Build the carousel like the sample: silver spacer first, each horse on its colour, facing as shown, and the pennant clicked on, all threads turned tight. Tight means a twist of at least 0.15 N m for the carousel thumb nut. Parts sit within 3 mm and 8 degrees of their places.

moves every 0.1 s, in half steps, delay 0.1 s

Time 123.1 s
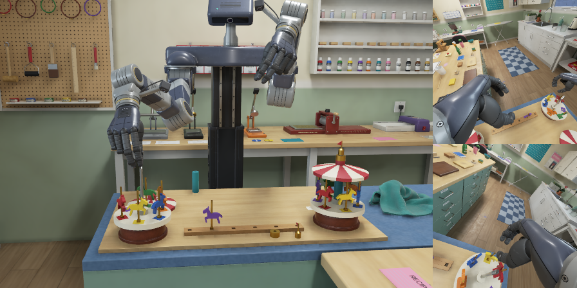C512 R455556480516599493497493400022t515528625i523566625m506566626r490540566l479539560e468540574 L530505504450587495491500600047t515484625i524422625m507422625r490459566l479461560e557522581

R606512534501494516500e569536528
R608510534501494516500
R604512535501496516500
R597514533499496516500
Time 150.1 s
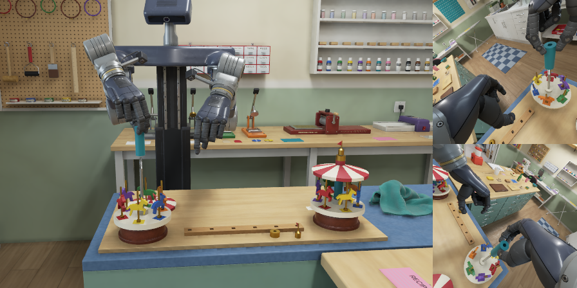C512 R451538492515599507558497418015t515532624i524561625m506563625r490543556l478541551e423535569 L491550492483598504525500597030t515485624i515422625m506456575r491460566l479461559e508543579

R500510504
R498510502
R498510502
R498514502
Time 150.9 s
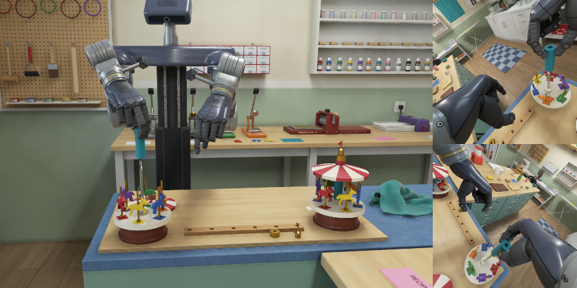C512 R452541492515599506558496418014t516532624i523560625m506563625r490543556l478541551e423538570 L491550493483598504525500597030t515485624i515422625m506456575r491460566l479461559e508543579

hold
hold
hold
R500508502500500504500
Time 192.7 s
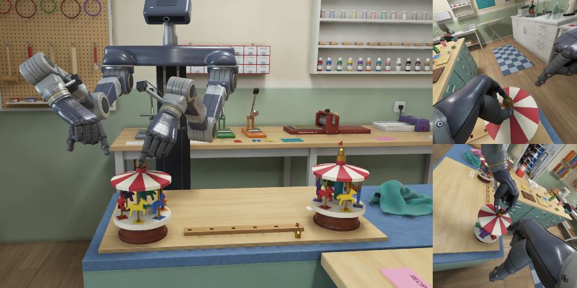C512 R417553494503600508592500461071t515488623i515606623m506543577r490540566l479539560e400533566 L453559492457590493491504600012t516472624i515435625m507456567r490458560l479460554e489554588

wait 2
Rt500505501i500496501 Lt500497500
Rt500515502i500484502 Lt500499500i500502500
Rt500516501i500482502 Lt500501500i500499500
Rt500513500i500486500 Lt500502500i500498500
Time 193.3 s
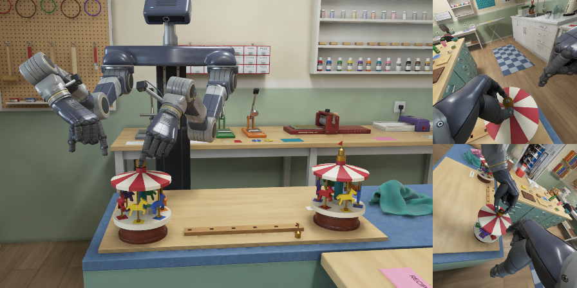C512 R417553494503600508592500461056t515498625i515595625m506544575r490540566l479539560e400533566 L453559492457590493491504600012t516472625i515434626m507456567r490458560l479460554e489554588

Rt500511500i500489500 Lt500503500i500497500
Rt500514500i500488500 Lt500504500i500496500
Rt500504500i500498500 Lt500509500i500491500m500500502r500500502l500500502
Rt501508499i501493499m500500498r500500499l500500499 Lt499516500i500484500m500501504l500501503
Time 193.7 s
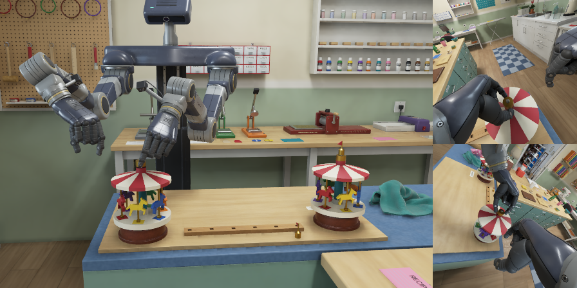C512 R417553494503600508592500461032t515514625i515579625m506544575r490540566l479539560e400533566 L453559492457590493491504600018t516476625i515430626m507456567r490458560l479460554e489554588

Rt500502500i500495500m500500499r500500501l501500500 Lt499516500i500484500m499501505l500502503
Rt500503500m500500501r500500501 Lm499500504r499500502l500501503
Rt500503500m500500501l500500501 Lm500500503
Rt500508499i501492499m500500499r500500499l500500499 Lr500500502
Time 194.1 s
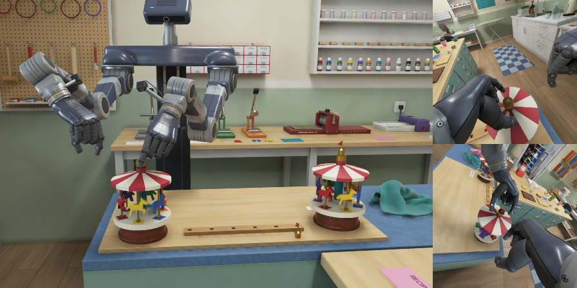C512 R417553494503600508592500461026t515517624i515574625m506544574r490540566l479539559e400533566 L453559492457590493491504600043t515493625i515413626m506456573r490458563l478461558e489554588

Rt499500500i500499500m500500499l500500499 Lm500500501
Rt500500501m500500501r499500500l500499500 Lr500501501
R502498504m500500501r500500501l500500501 Lr500501501
R516496503500496500500 L510502501501504510500
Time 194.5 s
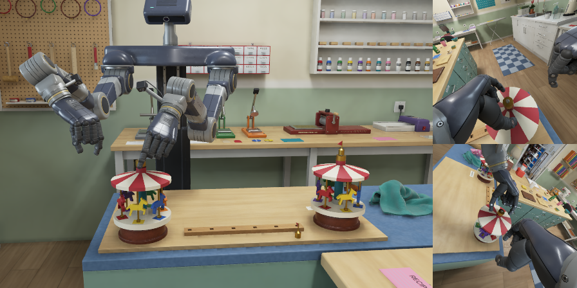C512 R417553494503600508592500461023t515520624i515572625m506543574r490540566l479539559e400533566 L453559492457590493491504600044t515494625i515413626m506457574r490459565l478461559e489554588

R536492499498492500500 L522506500504510522500r500501501
R552490495494490501500 L532508499504512528500
R558490495492490501500t500500499 L532508497503514532500
R560488497492490501500 L526512498503514532500
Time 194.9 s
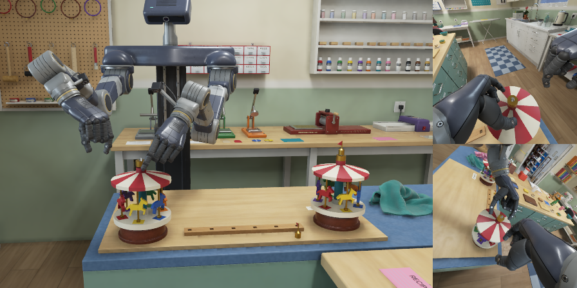C512 R425551493503600505594499467023t515520625i515573625m506543574r490540566l479539560e402531566 L457560491443582499498500600044t515494625i515413626m506456574r490460566l478461559e492555588

R558488497494488501500 L518518500502512528500
R558492497494488501500 L508520501502510522500
R558494499494490499500 L500520502502508518500
R558500503496494498500 L498514502499504510500
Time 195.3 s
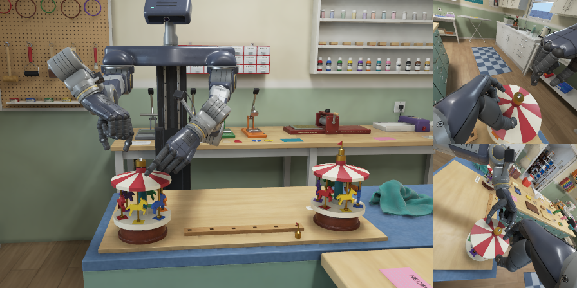C512 R438550491502600501597498475023t515520624i515573625m506543574r490540566l479539560e408527565 L459564491428569506507499600044t515494625i515413626m506456574r490460566l478461559e496557587

R559504505498496500500 L500506504
R549508506
R539508507
R523506508
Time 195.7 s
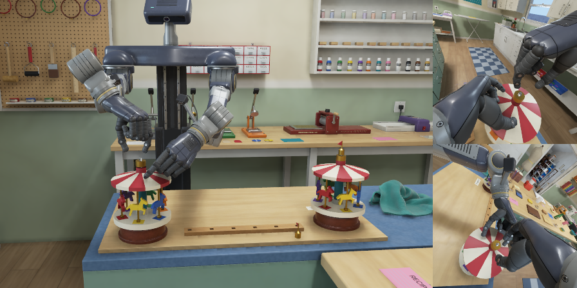C512 R449551491502600500597498478023t515520624i515573625m506543574r490540566l479539560e414525565 L459565491426567506508500600044t515494625i515413626m506456574r490460566l478461559e496557588

R507502505
R500500504 L498498502
hold
hold
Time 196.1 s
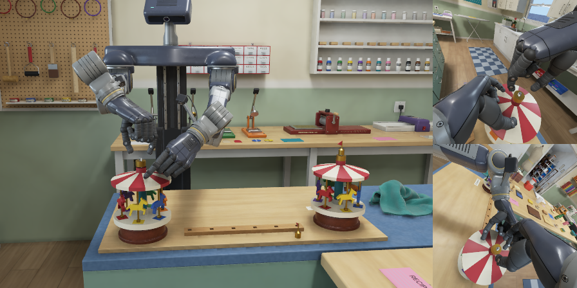C512 R451552492502600500597498478023t515520624i515573625m506543574r490540566l479539560e415526566 L459565491426567506508499600044t515494625i515413626m506456574r490460566l478461559e496557588

hold
hold
L498500504
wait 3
L500502502502500502500
L500512502
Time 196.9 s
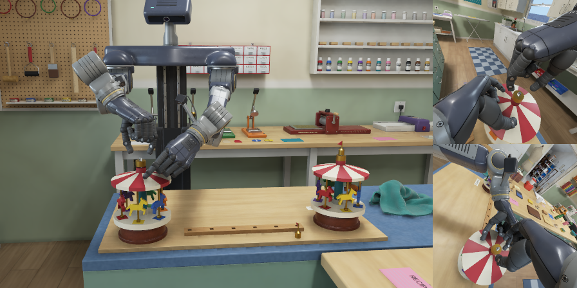C512 R451552492502600500597498478023t515520624i515573625m506543574r490540566l479539560e415526566 L459566491426567506508499600044t515494625i515413626m506456574r490460566l478461559e496557588

L500518504
L498520504
L498520504502502498500t498496500i499503500
Lt498492500i499508500m500500497r500500497l501499498
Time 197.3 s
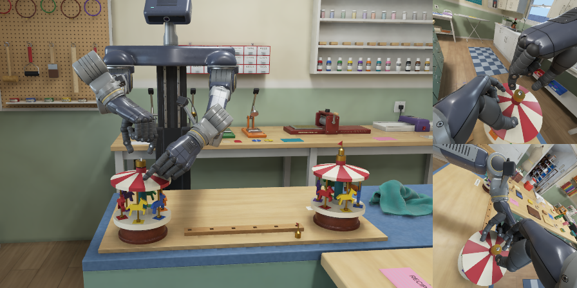C512 R451551492502600500597498478023t515520624i515573625m506543574r490540566l479539560e415526566 L459567491425566506507500600045t518494625i517413626m506456574r490460566l478461559e496558588

Lt498490500i499510500
L496520504t497490500m500500497r500500497l501499497
Lm500500497r500500497
Lt496492500i498508500m500500497r500500497l500500498
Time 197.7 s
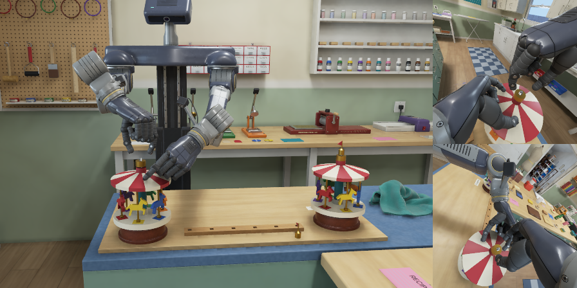C512 R451552492502600500597498478023t515520624i515573625m506543574r490540566l479539560e415526566 L459567491425566506508500600043t519493625i517413626m506456571r490460563l479460557e496557588

Lt496494500i498506500m500500497r500500497l500500498
R498504502 Lt496497500i498504500m500500497l500500498
R498520500 Lt496498500i498503500r500499499
R498534500500498498500 Li498502500m500500501l500500501
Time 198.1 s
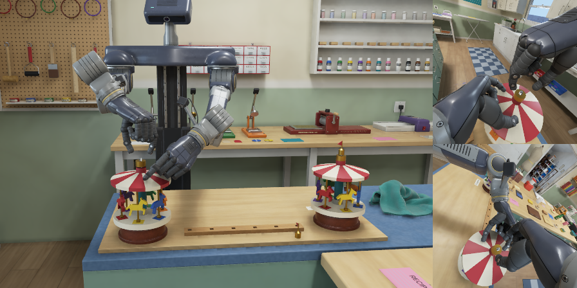C512 R451552492502600500597498478023t515520624i515573625m506543574r490540566l479539560e415526566 L459567491425566506508500600042t519492625i517413626m506456567r490460560l479460554e496557588

R498534500 L494522505t496499500r500499502
R498526502 Lm500500503l500500502
R498514502 Lr500500502
Lt495499500i497501500m500500502r500500502l501501502
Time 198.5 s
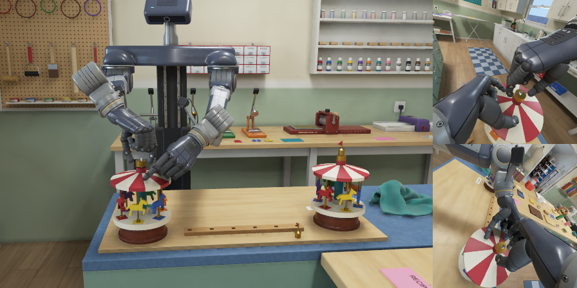C512 R451558492503600500598497479023t515520624i515573625m506543574r490540566l479539560e415530566 L459567491425566506508500600043t520493625i518414626m506456568r490459561l478460555e496557588

Lm500500502
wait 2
Lt496497500i498503500
R498500500 Lm500500499r500500499l500499499
R498500498 Lm500500498
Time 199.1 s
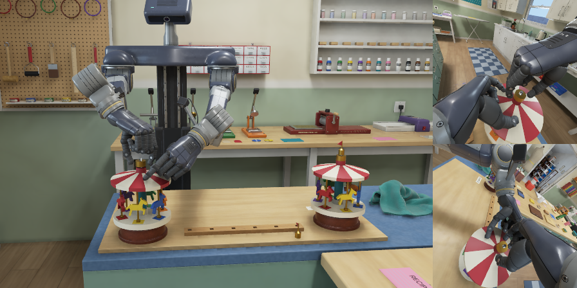C512 R451559492503600500598497479023t515520624i515573625m506543574r490540566l479539560e415530566 L459567491425566506508500600043t520493625i517414626m506456571r490459563l479461557e496557588

hold
hold
Rt500501500i500498500 Li498502500
Rt500504500i500495500
Ri500495500 Lt496498500
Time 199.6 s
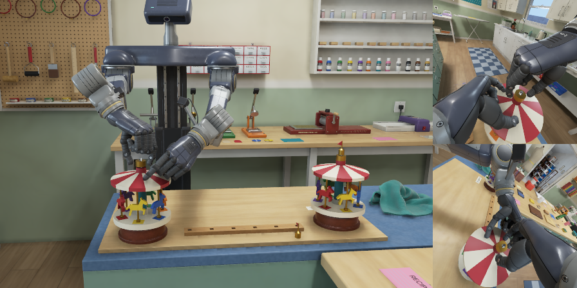C512 R451559491503600500598497479022t515521624i515572625m506543574r490540566l479539560e415529566 L459567491425566506508500600043t520493625i517414626m506456569r490459562l479460556e496557588

Rt500504500i500495500
Rt500503500i500495500
Rt500503500i500495500
Rt500503501i500499500
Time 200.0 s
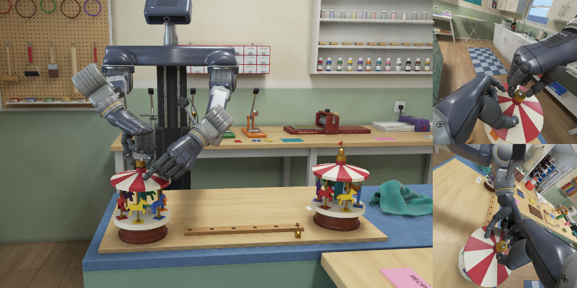C512 R451559491503600500598497479014t515525624i515567626m506543574r490540566l479539560e415530566 L459567491425566506508500600043t520493625i517414626m506456569r490459562l479460556e496557588

Rt500503500
Rt500504500
Rt500503499i501493499r500500499l500500499
Rt500507498i501488497m500500498r500500497l500500498
Rt501510497i502485496m500500497l501500497
Rm500500497r500500497 Lm500500501
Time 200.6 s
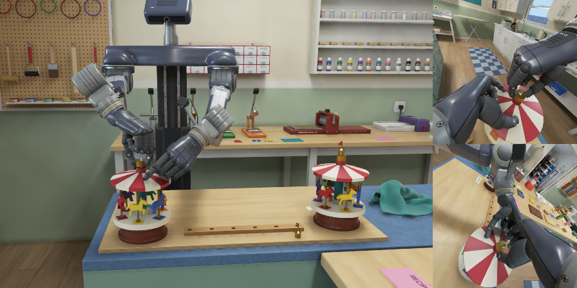C512 R451559491503600500598497479011t516528624i515565626m506543574r490540565l479539559e415530566 L459567491425566506508500600043t520493625i517414626m506456569r490459562l479460556e496557588

Ri502487496m500500497r500500497l501501497
R498500502t500510497m500500497r500500497
Rm500500497r500500497l500500498
Rm500500497r500500497l500500498
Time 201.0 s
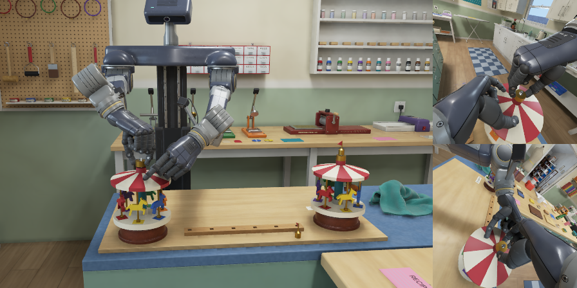C512 R451559491503600500598497479011t516528624i515564625m506544569r491540561l479540555e415530566 L459567491425566506508500600043t520493625i517414626m506456570r490459562l479460556e496557588

hold
Ri502488497m500500497r500501498l500501498
hold
Rm500500497r499501498l500501498
hold
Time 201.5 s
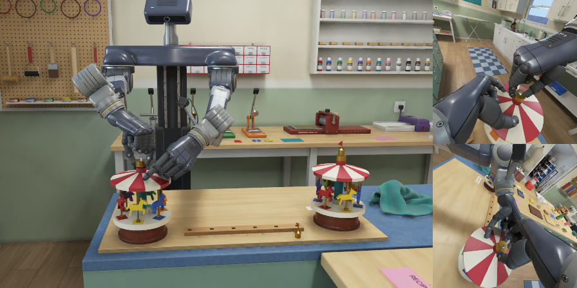C512 R451559491503600500598497479011t515528624i516564626m507544565r491541558l479541552e415530566 L459567491425566506508500600043t520493625i517414626m506456570r490459562l479460556e496557588

hold
Rm500501499r500502499l500501499
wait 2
Rt501509498i501491498m500500501r500499501l500500501
Rt500498500i500502500m500499502r500499502l500499502
Rt499495500i501505500m500499503r500499503
Rt494496500i505503500m500500503l501499502
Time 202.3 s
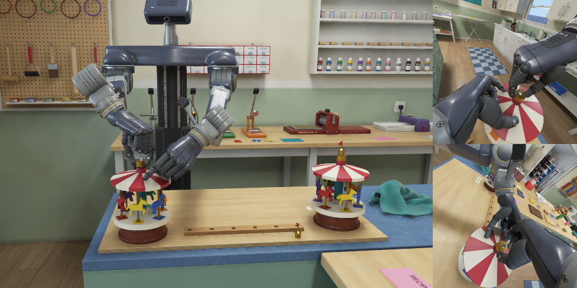C512 R451559491503600500598497479012t515528624i516565626m507544564r490541557l478542552e415530566 L459567491425566506508500600043t520493625i517414626m506456570r490459562l479460556e496557588

Rt489500500i511499500r500500502
Rt486506500i514494500m500500502l501500502
Rt488508500i511493500r500500502
Rt496509500i504492499m500500502
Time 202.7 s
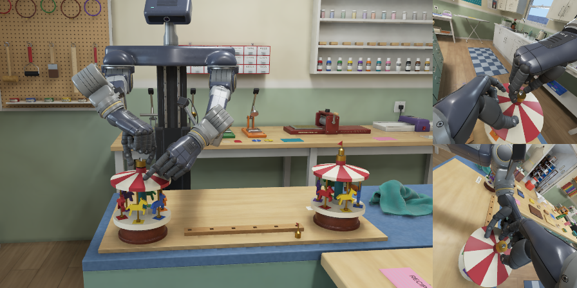C512 R451559491503600500598497479011t502528624i529565626m507544567r490541560l479541554e415530566 L459567491425566506508500600043t520493625i517414626m506456570r490459562l479460556e496557588

Rt504511499i496490498r500499501
Rt510512499i493487497
Rt511507499i493490497l500500501
Rm500500501r500500501
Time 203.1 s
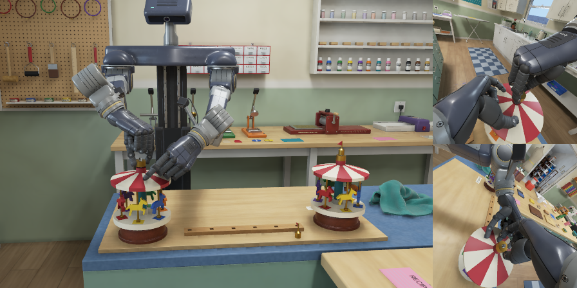C512 R451559491503600500598497479001t502535624i530559626m507544569r490540561l479541555e415530566 L459567491425566506508500600043t520493625i517414626m506456570r490459562l479460556e496557588

Rt511507498i494491496
Rt511507498i493491496
Rt512508498i493491496
Rt512509497i493490496
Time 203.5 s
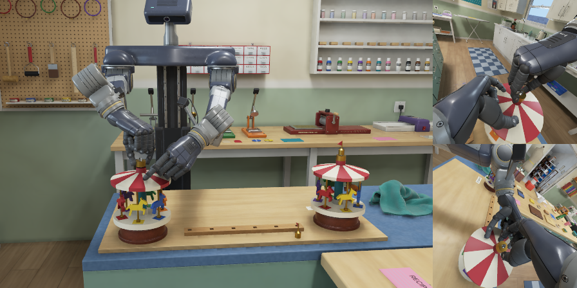C512 R451559491503600500598497479006t505532624i525562626m507544569r490540562l479541556e415530566 L459567491425566506508500600043t520493625i517414626m506456570r490459562l479460556e496557588

Rt512510497i494489496
Rt511512496i495488496
Rt510513496i497487496
Rt504499500i497500500
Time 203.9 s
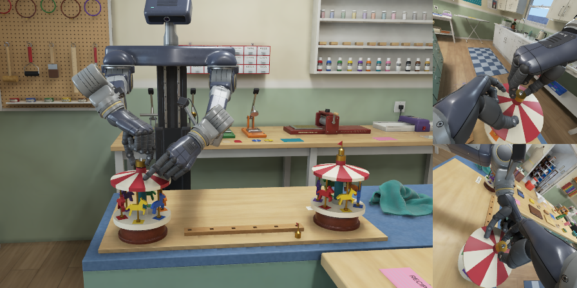C512 R451559491503600500598497479010t512529624i518564626m507544570r490540562l479541556e415529566 L459567491425566506508500600043t520493625i517414626m506456570r490459562l479460556e496557588

Rt503496500i499503500
Rt501495500i499504500
Rt498496499i502502499
Rt491499500i509500500
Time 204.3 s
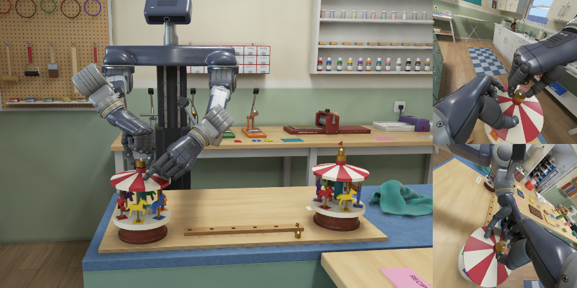C512 R451559491503600500598497479016t517525624i515568626m507544570r490540562l479541556e415530566 L459567491425566506508500600043t520493625i517414626m506456570r490459562l479460556e496557588

Rt485504500i514496500
Rt485508500i515493500
Rt492509499i508492499
Rt501510499i499490498
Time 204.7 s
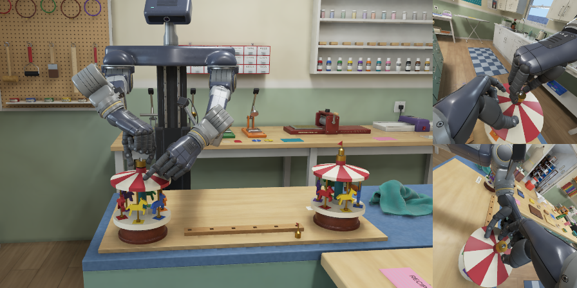C512 R451559491503600500598497479010t500529624i531563626m507544570r490540562l479541556e415530566 L459567491425566506508500600043t520493625i517414626m506456570r490459562l479460556e496557588

Rt508512499i493488497
Rt509512499i492488497
Rt510507500i494491498
Ri495491497
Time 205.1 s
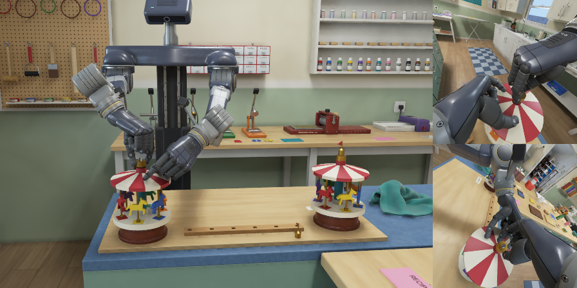C512 R451559491503600500598497479001t502535624i529559626m507544570r490540562l479541556e415530566 L459567491425566506508500600043t520493625i517414626m506456570r490459562l479460556e496557588

Rt511507498i494491496
Rt511507497i493491495
Rt512508497i493490496
Rt512510497i494489496
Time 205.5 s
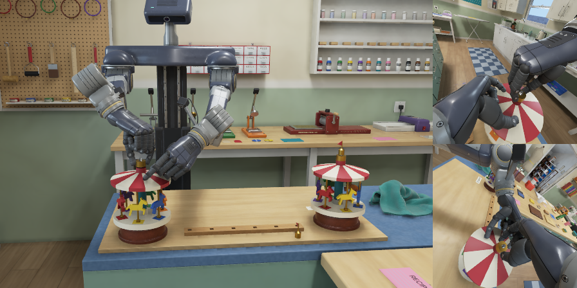C512 R451559491503600500598497479007t507531624i524562626m507544570r490540562l479541556e415529566 L459567491425566506508500600043t520493625i517414626m506456570r490459562l479460556e496557588

Ri495489496
Rt509512496i496488496
hold
Rt502497499i498502500
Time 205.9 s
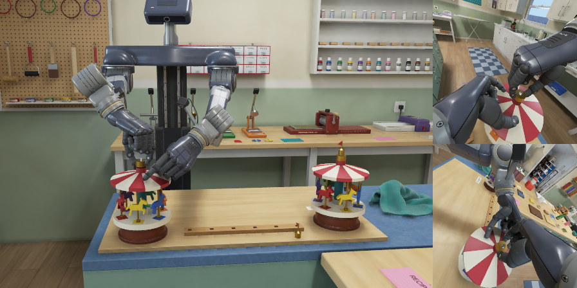C512 R451559491503600500598497479009t516529624i516564626m507544570r490540562l479541556e415529566 L459567491425566506508500600043t520493625i517414626m506456570r490459562l479460556e496557588

Rt501494500i499505500
Rt499495500i500505500
R498502502t493497500i506502500
Rt486502500i512498500
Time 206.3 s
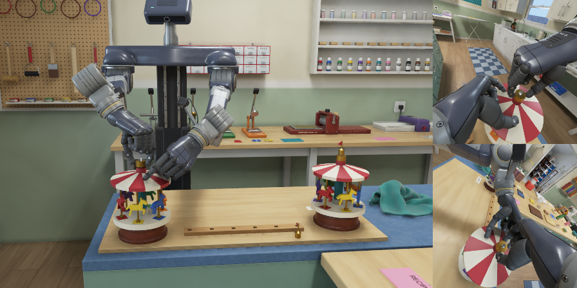C512 R451559491503600500598497479017t516524624i515569626m507544570r490540562l479541556e415530566 L459567491425566506508500600043t520493625i517414626m506456570r490459562l479460556e496557588

Rt484506500i515493500
Rt489509500i511492500
Rt498509500i503491499
Rt506511499i495489497
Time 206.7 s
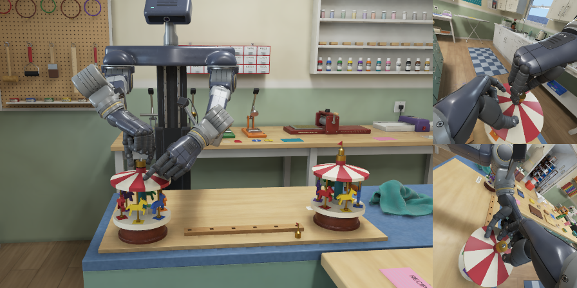C512 R451559491503600500598497479007t499531624i532562626m507544570r490540562l479541556e415530566 L459567491425566506508500600043t520493625i517414626m506456570r490459562l479460556e496557588

Rt510512498i493487496
Rt510507499i494491497
Ri494491497
Rt510506499i493492497
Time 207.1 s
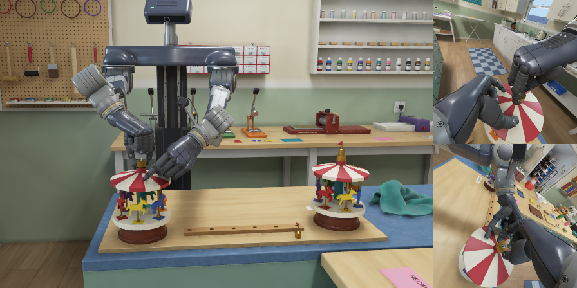C512 R451559491503600500598497479001t503535624i529558626m507544570r490540562l479541556e415530566 L459567491425566506508500600043t520493625i517414626m506456570r490459562l479460556e496557588

Rt511507498
Rt512508497i494491496
Rt512509497i493490496
Rt512510497i493489496
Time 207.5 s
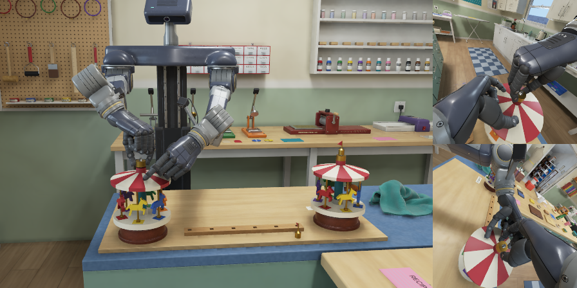C512 R451559491503600500598497479007t508531624i524562626m507544570r490540562l479541556e415530566 L459567491425566506508500600043t520493625i517414626m506456570r490459562l479460556e496557588

Rt511511496i495488496
Ri498487496
Rt503499500i498501500
Rt501496500i498504500
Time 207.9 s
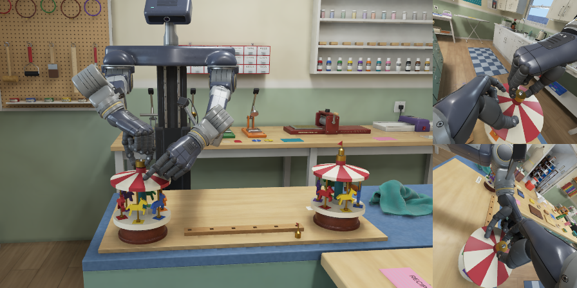C512 R451560491503600500598497479010t516529624i516564626m507544570r490540562l479541556e415530566 L459567491425566506508500600043t520493625i517414626m506456570r490459562l479460556e496557588

Rt501495500i499504500
Rt496496500i503503500
Rt489500500i510500500
Rt484505500i515495500
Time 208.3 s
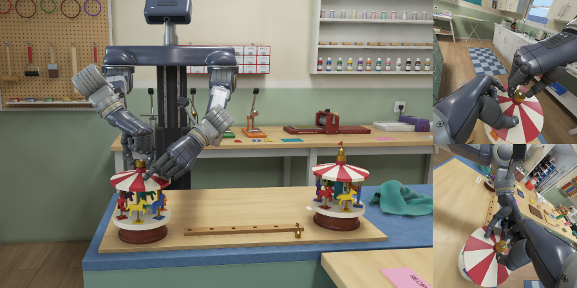C512 R451559491503600500598497479017t514524624i517569626m507544570r490540562l479541556e415530566 L459567491425566506508500600043t520493625i517414626m506456570r490459562l479460556e496557588

Rt486508499i514492499
Rt494509499i506492499
Rt503510499i498490498
Rt509512499i493488497
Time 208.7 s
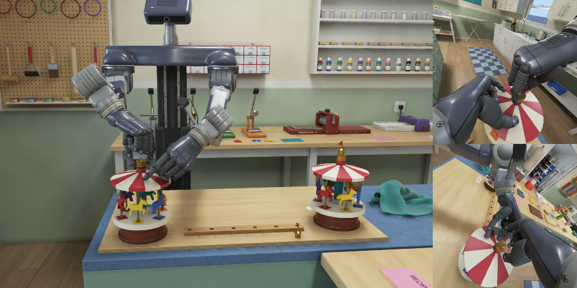C512 R451559491503600500598497479004t500532623i532560625m507544570r490540562l479541556e415530566 L459567491425566506508500600043t520493625i517414626m506456570r490459562l479460556e496557588

Rt511508500i493490497
hold
Rt510507499i494491497
Rt511507498i494491496
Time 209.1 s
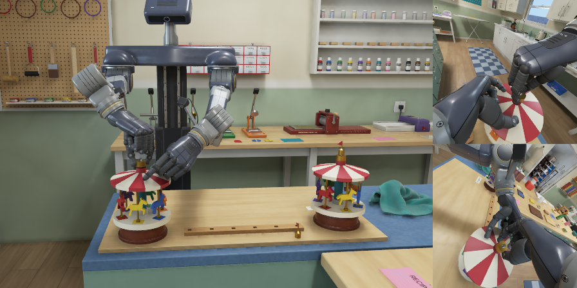C512 R451559491503600500598497479002t503534624i529559626m507544570r490540562l479541556e415530566 L459567491425566506508500600043t520493625i517414626m506456570r490459562l479460556e496557588

Rt512507497i493491496
Rt512508497i492490496
Rt512510497i493489496
Rt511511497i494488496
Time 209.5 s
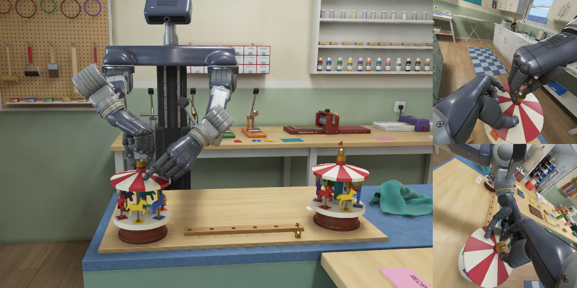C512 R451559491503600500598497479009t509530624i521563626m507544570r490540562l479541556e415530566 L459567491425566506508500600043t520493625i517414626m506456570r490459562l479460556e496557588

Rt510513496
Rt505500500i497500500
Rt503497500i499502500
Rt501495500i499504500
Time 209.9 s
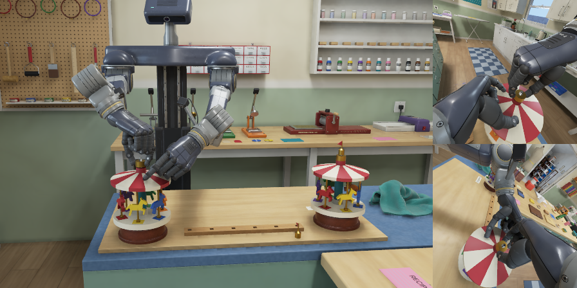C512 R451559491503600500598497479012t516528624i515566626m507544570r490540562l479541556e415530566 L459567491425566506508500600043t520493625i517414626m506456570r490459562l479460556e496557588

Rt499496499i501503499
Rt492499499i507501499
Rt486503500i514497500
Rt484507500i515493500
